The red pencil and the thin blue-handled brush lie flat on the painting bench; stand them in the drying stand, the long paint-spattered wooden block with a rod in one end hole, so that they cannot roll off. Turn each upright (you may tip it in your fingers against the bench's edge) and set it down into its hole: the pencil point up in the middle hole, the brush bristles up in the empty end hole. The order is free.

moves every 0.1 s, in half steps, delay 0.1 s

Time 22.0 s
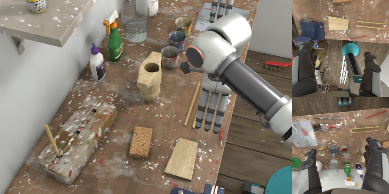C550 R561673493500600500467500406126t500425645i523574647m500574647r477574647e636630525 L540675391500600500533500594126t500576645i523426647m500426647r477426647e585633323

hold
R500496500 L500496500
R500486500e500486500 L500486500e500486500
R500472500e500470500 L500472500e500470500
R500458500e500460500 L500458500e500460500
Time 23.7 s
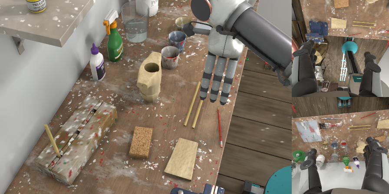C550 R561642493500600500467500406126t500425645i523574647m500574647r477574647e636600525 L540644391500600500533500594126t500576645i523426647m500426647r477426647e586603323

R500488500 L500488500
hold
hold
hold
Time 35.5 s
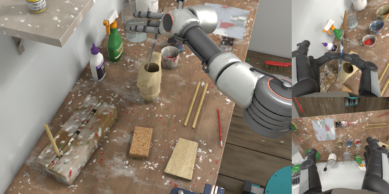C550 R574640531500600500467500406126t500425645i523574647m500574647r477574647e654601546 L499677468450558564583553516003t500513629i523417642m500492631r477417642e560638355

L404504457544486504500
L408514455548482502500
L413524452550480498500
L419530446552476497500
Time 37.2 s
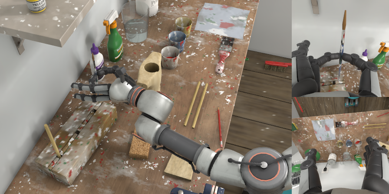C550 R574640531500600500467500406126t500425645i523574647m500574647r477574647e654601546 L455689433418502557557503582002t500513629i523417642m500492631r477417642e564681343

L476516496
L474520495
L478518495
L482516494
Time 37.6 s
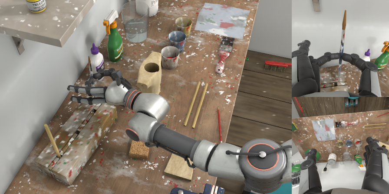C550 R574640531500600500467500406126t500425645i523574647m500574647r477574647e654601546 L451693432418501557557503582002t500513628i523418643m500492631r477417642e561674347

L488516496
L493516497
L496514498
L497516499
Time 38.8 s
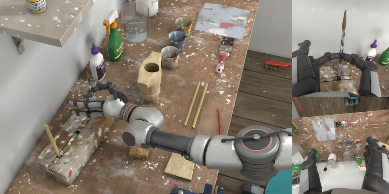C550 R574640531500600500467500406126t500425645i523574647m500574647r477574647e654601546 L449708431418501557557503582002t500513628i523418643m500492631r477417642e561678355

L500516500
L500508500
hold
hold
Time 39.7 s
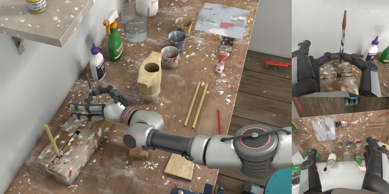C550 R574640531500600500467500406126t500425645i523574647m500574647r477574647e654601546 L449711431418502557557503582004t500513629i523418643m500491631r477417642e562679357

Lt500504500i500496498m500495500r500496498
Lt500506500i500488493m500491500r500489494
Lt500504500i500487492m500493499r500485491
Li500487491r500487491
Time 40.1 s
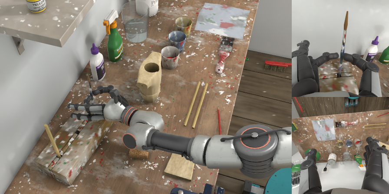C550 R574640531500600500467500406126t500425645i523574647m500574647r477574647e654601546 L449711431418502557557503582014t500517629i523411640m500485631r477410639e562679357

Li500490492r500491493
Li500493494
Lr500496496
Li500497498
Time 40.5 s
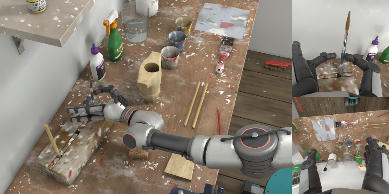C550 R574640531500600500467500406126t500425645i523574647m500574647r477574647e654601546 L449711431418502557557503582018t500519629i523399631m500483630r477399631e562679357

Lr500498498
Lr500496496
L502500499r500496496
L512500493
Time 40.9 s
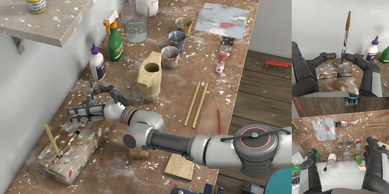C550 R574640531500600500467500406126t500425645i523574647m500574647r477574647e654601546 L449711431418502557557503582018t500519629i523397629m500483630r477400632e562679356

L524500486497500499500
L539504476491506496500
L555508471481514492500
L571510474476518487500
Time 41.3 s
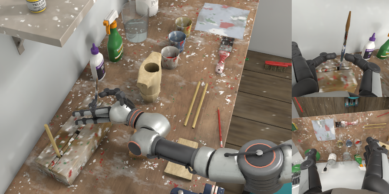C550 R574640530500600500467500406126t500425645i523574647m500574647r477574647e654601546 L457712426420508560560508579018t500519629i523397629m500483630r477401632e563679342

L584508477471518483500
L593506484469518479500
L598504488470518478500
L604500494470518478500
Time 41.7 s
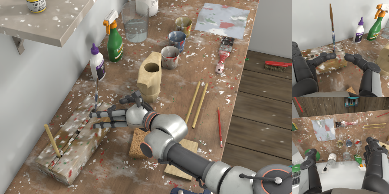C550 R574640530500600500467500406126t500425645i523574647m500574647r477574647e654601546 L475714422431532565571514569018t500519629i523397629m500483630r477401632e567672324

L609496499468516477500
L611492503466516478500
L608490505464514480500e505448478
L607490508463514481500
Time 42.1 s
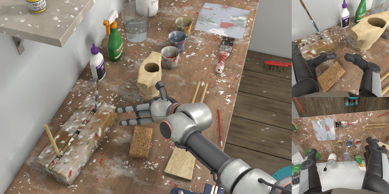C550 R574640530500600500467500406126t500425645i523574647m500574647r477574647e654601546 L499713422444557561580518557018t500519629i523397629m500483630r477401632e570662315

L605492511461514482500
L603498515459514483500
L602502518457514486500
L600510519455516487500
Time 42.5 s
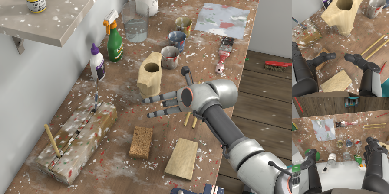C550 R574640530500600500467500406126t500425645i523574647m500574647r477574647e654601546 L522713425457578546588524542018t500519629i523397629m500483630r477401632e568654319

L597520521454518490500e473464568
L595534522454522490500e472468582
L592544521454524490500
L588556517456524489500
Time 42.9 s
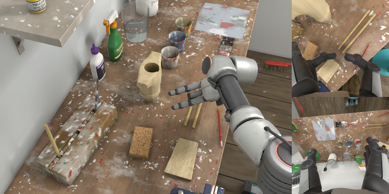C550 R574640531500600500467500406126t500425645i523574647m500574647r477574647e654602545 L544720429468592524594528519018t500519629i523397629m500483630r477401632e562648334

L582562511459524487500
L569564505467522487500
L552556501477518488500
L535544500486512492500
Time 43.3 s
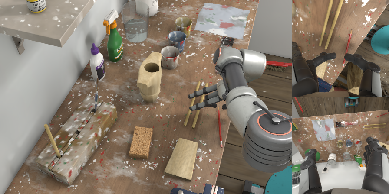C550 R574640531500600500467500406126t500425645i523574647m500574647r477574647e654601545 L559733430478598505598522497018t500519629i523397629m500483630r477401632e559651348

L522530498491508496500
L511518498
L503508501499500498500
L500502500499500498500
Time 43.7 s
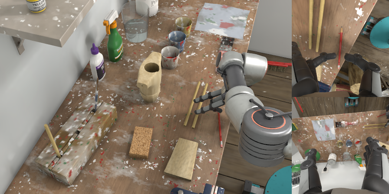C550 R574640531500600500467500406126t500425645i523574647m500574647r477574647e654601545 L562737429480598502598520492018t500519629i523397629m500483630r477401632e559654351

L500500500
hold
hold
L494526501
L488552503
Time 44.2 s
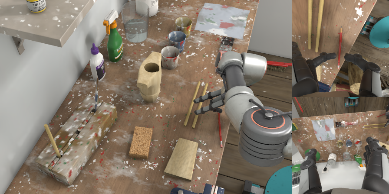C550 R574640531500600500467500406126t500425645i523574647m500574647r477574647e654601545 L561739430481598501598519492018t500519629i523397629m500483630r477401632e559655352

L488552503
L491538501
L496526500
L497516499
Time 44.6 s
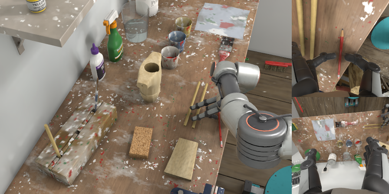C550 R574640531500600500467500406126t500425645i523574647m500574647r477574647e654601545 L559749430481598501598519492018t500519629i523397629m500483630r477401632e559660353

L500508500
hold
Lt500498501m500503500r500497497
Lt500496501m500505500
hold
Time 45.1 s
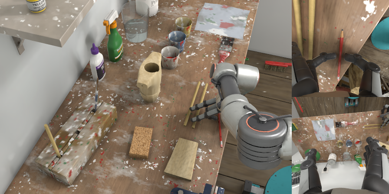C550 R574640530500600500467500406126t500425645i523574647m500574647r477574647e654601545 L559749430481598501598519492016t500518628i523397629m500484630r477401632e559661353

Lt500496501m500505500
Lt500497500m500505500
Lt500497500m500505500
Lt500497500m500505500
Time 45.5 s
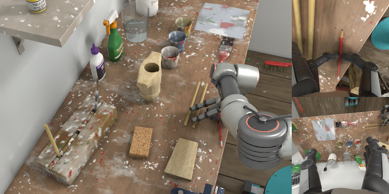C550 R574640531500600500467500406126t500425645i523574647m500574647r477574647e654602545 L559749430481598501598519492006t500514628i523397629m500490631r477401633e559661353

Lt500496500m500505500
hold
Lt500501500m500501499
Lt500499499i500503502m500504497r500498498
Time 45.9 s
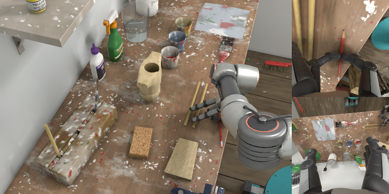C550 R574640531500600500467500406126t500425645i523574647m500574647r477574647e654601545 L559749430481598501598519492001t500511629i523397629m500493631r477401633e559661353

Li500506505m500505496r500502501
Lt500497499i500506505r500504503
L500494500i500506505r500503502
L500488500i500506505m500505498r500501501
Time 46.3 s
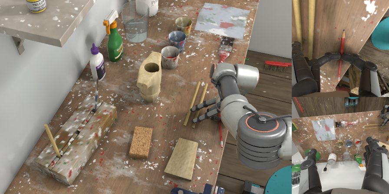C550 R574640531500600500467500406126t500425645i523574647m500574647r477574647e654602545 L559749430481598501598519492000t500512629i523404634m500494630r477409638e559661353

L500482500i500507505
L500480500
L500474500i500503502r500500499
L500466500t500497498i500503502
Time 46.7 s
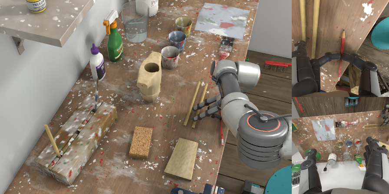C550 R574640531500600500467500406126t500425645i523574647m500574647r477574647e654602545 L559744430481598501598519492000t500512629i523410639m500494631r477409638e559658352

L499466498i500503502r500501501
L500472500r500506503
L500484500
L500494500r500500499
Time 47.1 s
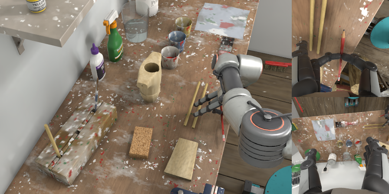C550 R574640531500600500467500406126t500425645i523574647m500574647r477574647e654601545 L559738430481598501598519492000t500512629i523413641m500494631r477415643e559655351

hold
hold
L479492501508500505500e501490490
L457482498513500511500
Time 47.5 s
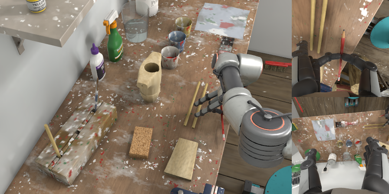C550 R574640531500600500467500406126t500425645i523574647m500574647r477574647e654601545 L558738430479598503598521493000t500512629i523413641m500494631r477414642e559654350

L438476493521500515500
L422474491527500518500
L416468488530500522500
L416466485530500522500
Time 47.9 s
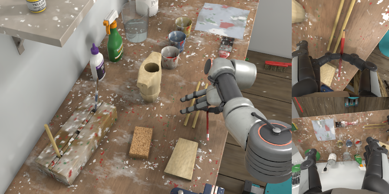C550 R574640530500600500467500406126t500425645i523574647m500574647r477574647e654601546 L541732429467592520594534498000t500512629i523413641m500494631r477414642e561653338

L419462481531500521500
L421462478532500523500
L422460472531500521500
L424458467533500520500
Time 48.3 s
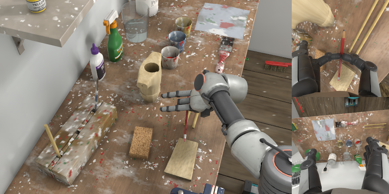C550 R574640531500600500467500406126t500425645i523574647m500574647r477574647e654601546 L524723425454579540588548507000t500512629i523413641m500494631r477414642e566654323

L428458462535498516500
L430458458539496514500e534512437
L430460454541494513500e533508443
L429462452543492509500e531514451
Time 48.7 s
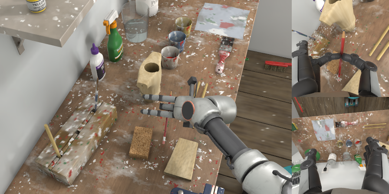C550 R574640530500600500467500406126t500425645i523574647m500574647r477574647e654601546 L508713416445560558582553523000t500512629i523413641m500494631r477414642e573656309

L423462453545486505500
L420466457548482502500
L421470466545482501500
Re500500500 L420472476540480501500e504554502
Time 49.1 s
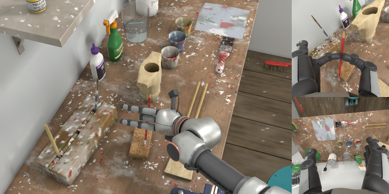C550 R574640530500600500467500406126t500425645i523574647m500574647r477574647e654601546 L491705407436538567577542548000t500512629i523413641m500494631r477414642e576660305

L413474480540476501500e504590511
L407478481540472501500e494592529
L402480484539468502500e485562544
L403482493537468503500e472534559
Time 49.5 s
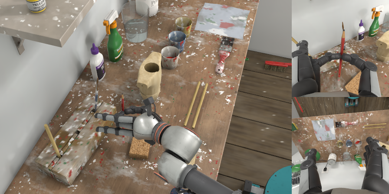C550 R574640530500600500467500406126t500425645i523574647m500574647r477574647e654601546 L472699404424520562565525572000t500512629i523413641m500494631r477414642e575676310

L401486499533466504500e467516569
L409490508531464505500e464512580
L415496509526462505500
L421500513521462504500
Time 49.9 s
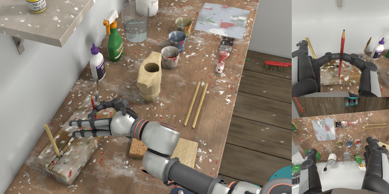C550 R574640531500600500467500406126t500425645i523574647m500574647r477574647e654601545 L451696404410505544544508589000t500512629i523413641m500494631r477414642e568679327

L435504516515466502500
L450508518511468503500
L464510517508474502500
L475510517505480501500
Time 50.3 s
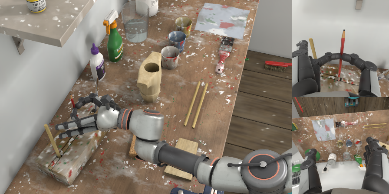C550 R574640531500600500467500406126t500425645i523574647m500574647r477574647e654601545 L439696406403500523523500597000t500512629i523413641m500494631r477414642e564683345

L485508514503486501500
L492506510
L496504505
L498502504500498500500
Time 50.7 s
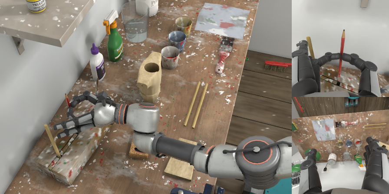C550 R574640531500600500467500406126t500425645i523574647m500574647r477574647e654601545 L437698407401500517517499599000t500512629i523413641m500494631r477414642e563684352

hold
hold
L500502500
L500512500
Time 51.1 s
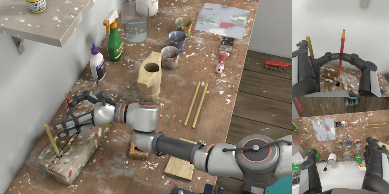C550 R574640531500600500467500406126t500425645i523574647m500574647r477574647e654601546 L437698408401500516516499599000t500512629i523413641m500494631r477414642e563684353

L501522502
L499522503
L498518501
L500516500
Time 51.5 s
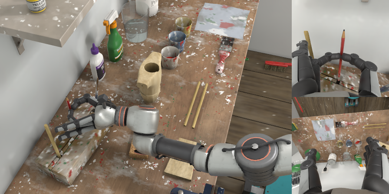C550 R574640531500600500467500406126t500425645i523574647m500574647r477574647e654601546 L437702408401500516516499599000t500512629i523413641m500494631r477414642e564686355

L500518500
L500522500
L500528500
L500532500499502498500
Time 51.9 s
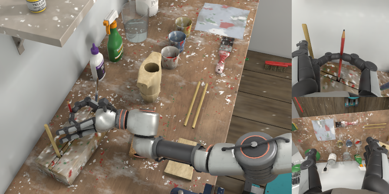C550 R574640530500600500467500406126t500425645i523574647m500574647r477574647e654601545 L437707408401500516516499599000t500512629i523413641m500494631r477414642e564687358

L500536500
L500534500
L500530500
L499522498
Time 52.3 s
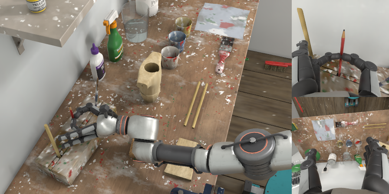C550 R574640530500600500467500406126t500425645i523574647m500574647r477574647e654601545 L437714408402500517517500598000t500512629i523413641m500494631r477414642e565689361

L500516500
hold
hold
hold
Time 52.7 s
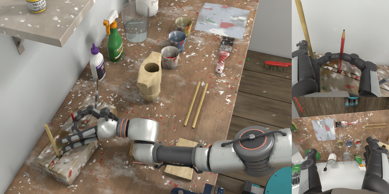C550 R574640531500600500467500406126t500425645i523574647m500574647r477574647e654601545 L437716408402500517517500598000t500512629i523413641m500494631r477414642e565690363

Lt500498499m500502499r500497498
Lt500501500m500501500r500499500
Lm500499500
Lt500502500m500498500
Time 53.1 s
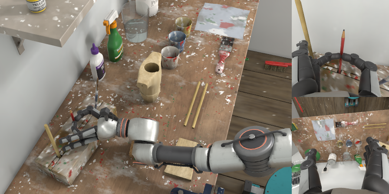C550 R574640531500600500467500406126t500425645i523574647m500574647r477574647e654601546 L437716408402501517517500598001t500512629i523413641m500494631r477414642e565690363

Lt500503500m500497500
Lt500505500i500496498m500493500r500496498
Lt500507500i500491493m500490500r500490493
Lt500504500i500491493m500492500r500492494
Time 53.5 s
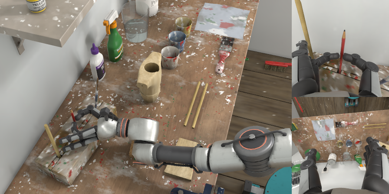C550 R574640531500600500467500406126t500425645i523574647m500574647r477574647e654601546 L437716408402501517517500598012t500517629i523410639m500487631r477410639e565690363

Li500491493r500495496
Li500492494r500496497
Li500494495r500495496
hold
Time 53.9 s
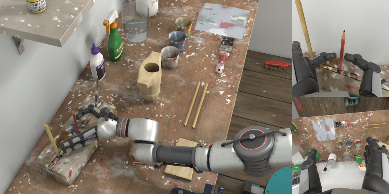C550 R574640531500600500467500406126t500425645i523574647m500574647r477574647e654601546 L437716408402501517517500598018t500519629i523398630m500483631r477405636e565690363

L504496500i500499499r500496497
L515484498i500496497r500496497
L525472494r500496497
L531464493i500498498r500496496
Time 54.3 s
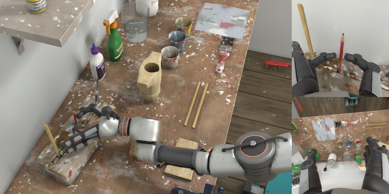C550 R574640531500600500467500406126t500425645i523574647m500574647r477574647e654601546 L440713408401501517517500599019t500519629i523398630m500483631r477402633e565690355

L539454491r500496496
L550442491
L558434491499500503500
L559432490
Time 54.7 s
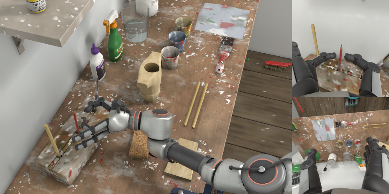C550 R574640531500600500467500406126t500425645i523574647m500574647r477574647e654601546 L450701405401501517517500599019t500519629i523397629m500483631r477398630e567688338

L555438490
L547448493
L535460495
L524472497
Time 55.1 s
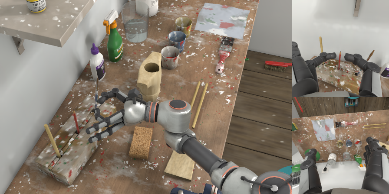C550 R574640530500600500467500406126t500425645i523574647m500574647r477574647e654601546 L461690404401500517517500599019t500519629i523397629m500483631r477398629e569683327

L515484498
L506492499
L502496499
hold
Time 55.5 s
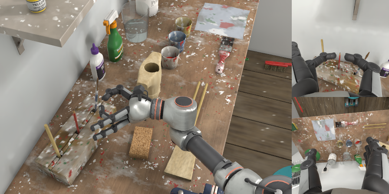C550 R574640531500600500467500406126t500425645i523574647m500574647r477574647e654601546 L463687403401500517517500599019t500519629i523397629m500483631r477398629e569682325

hold
hold
hold
hold
